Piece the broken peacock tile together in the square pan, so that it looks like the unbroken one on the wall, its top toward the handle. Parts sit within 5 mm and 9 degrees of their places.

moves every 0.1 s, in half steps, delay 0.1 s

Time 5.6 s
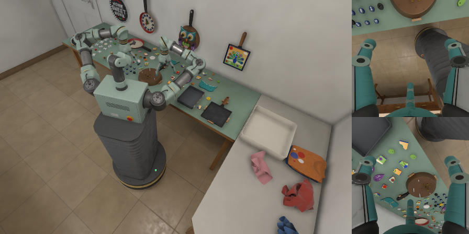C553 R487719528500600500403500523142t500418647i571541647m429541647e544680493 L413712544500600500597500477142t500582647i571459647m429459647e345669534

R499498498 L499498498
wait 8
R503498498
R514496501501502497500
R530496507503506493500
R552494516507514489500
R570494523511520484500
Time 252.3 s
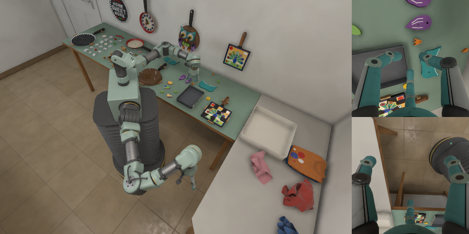C553 R524732329500600500452500588142t500418647i571541647m429541647e464703307 L548752547506596526520473594042t500529647i525485647m475485647e485698570

hold
L484498512500504500500t500506500i505498500m495498500
L469498521498508501500t500507500i505497500m495497500
L448498538498514501500
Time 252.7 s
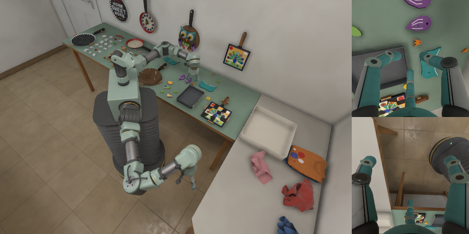C553 R524732329500600500452500588142t500418647i571541647m429541647e464703307 L547752548506596526521473594047t500532647i527484647m473484647e485698570

L432498550497520502500
L414498566497526502500
L399498577497532502500
L386498585497534502500
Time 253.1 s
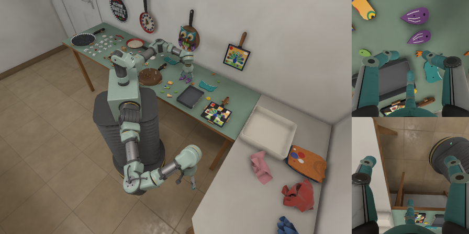C553 R524732329500600500452500588142t500418647i571541647m429541647e464703307 L532752559509597523536475590054t500536647i530482647m470482647e467698583

L377498591497534502500
L374498593498534501500
L373498595498534501500
L373498595498534501500
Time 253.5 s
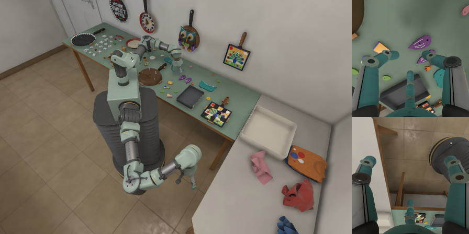C553 R524732329500600500452500588142t500418647i571541647m429541647e464703307 L513752573512597520553476582054t500536647i530482647m470482647e446699591

L373498595498534501500
L372498594497534499500
L374498593499534498500
L375498594500534500500
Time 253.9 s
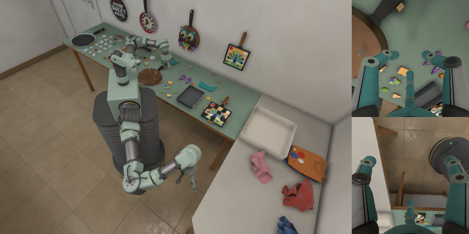C553 R524732329500600500452500588142t500418647i571541647m429541647e464703307 L488752592517597515571478567054t500536647i530482647m470482647e408702593

L375498594502536499500e368514463
L373498595502536499500e380512460
L372498594501534497500e395508458
L372498594502534499500e409502457
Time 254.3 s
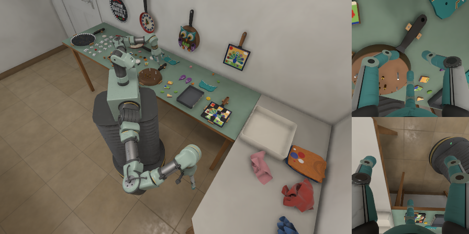C553 R524732329500600500452500588142t500418647i571541647m429541647e464703307 L465752609521597511583477550054t500536647i530482647m470482647e385704586

L375502592502534499500e428500462
L383520585503536498500e443502467
L398540575502536496500e458510474
L425560554502532496500
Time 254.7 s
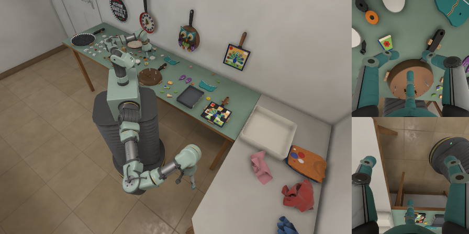C553 R524732329500600500452500588142t500418647i571541647m429541647e464702307 L444756625524597507592475531054t500536647i530482647m470482647e373704579

L452570533503528498500
L477568516503520498500
L490554506503514498500
L496530500
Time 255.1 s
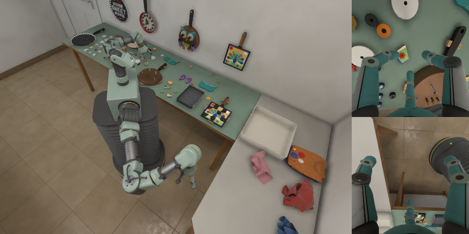C553 R524732329500600500452500588142t500418647i571541647m429541647e464702307 L438767629527596504595473518054t500536647i530482647m470482647e372707578

hold
hold
hold
hold
hold
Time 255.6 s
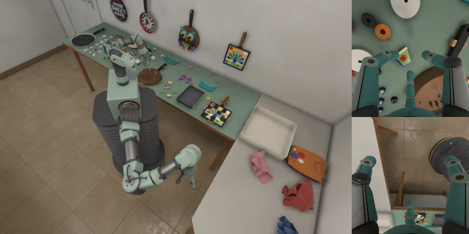C553 R524732329500600500452500588142t500418647i571541647m429541647e464702307 L438769629527596505595472516054t500536647i530482647m470482647e371708578

hold
L501498497
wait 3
L499506498
L499516498
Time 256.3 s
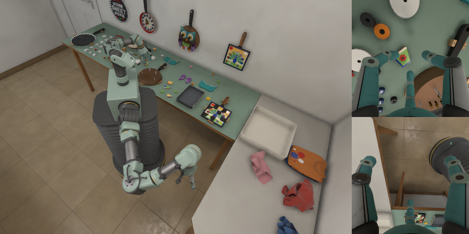C553 R524732329500600500452500588142t500418647i571541647m429541647e464702307 L438769629527596505595472516054t500536647i530482647m470482647e372708578

L501526497
L499528498e503516501
L499526498e503516501
L497522499t500495500i496503500m503502500e503514501
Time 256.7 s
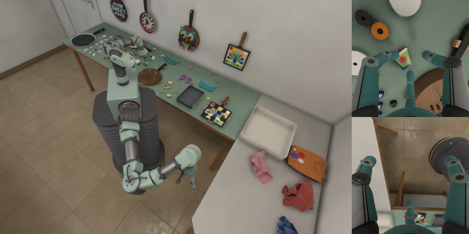C553 R524732329500600500452500588142t500418647i571541647m429541647e464702307 L438774629527596505595472516054t500536647i530482647m470482647e372710578

L499514498t500487500i489506500m510506500
L499508498i490506500m510506500
Lt500497499i496502499m504502499
Lt500498498i492503497m508503497
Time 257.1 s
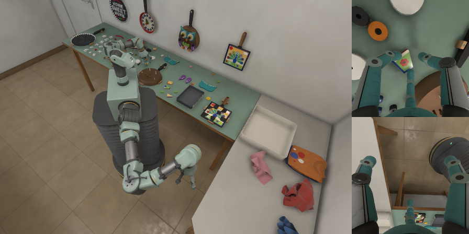C553 R524732329500600500452500588142t500418647i571541647m429541647e464702307 L438777629527596505595472516040t500525647i526486648m473486648e372712578

Lt500495496i487506494m513505494
Lt500493497i485507494m515506494
L498500501t500495498
hold
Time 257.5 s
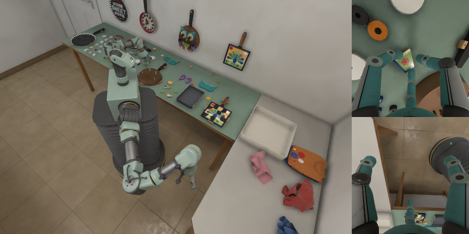C553 R524732329500600500452500588142t500418647i571541647m429541647e464702307 L438777629527596505595473516034t500519643i526491646m474489646e372712578

hold
L499496498
L499486498
L499474498
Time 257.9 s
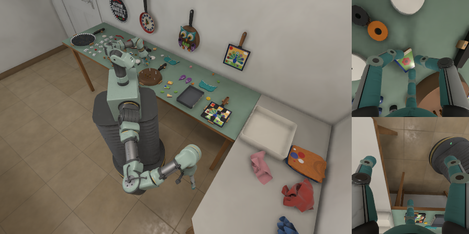C553 R524732329500600500452500588142t500418647i571541647m429541647e464702307 L438777629527596505595472516033t500518643i526492646m474490646e372712578

L499452498
L501434495500502500500
L510412485498506501500e498470501
L524400469498510501500e502468503
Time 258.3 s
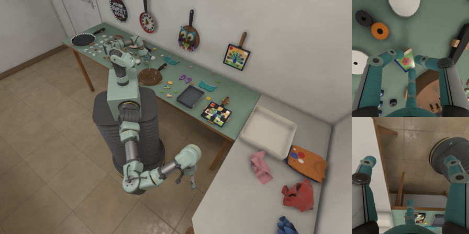C553 R524732329500600500452500588142t500418647i571541647m429541647e464702307 L438770629527596505595472516033t500518643i526492646m474490646e372709578

L549406442500514500500e510474508
L571426417501516502500e516480511
L587456396501516502500e524492516
L594480385499516503500e534498521
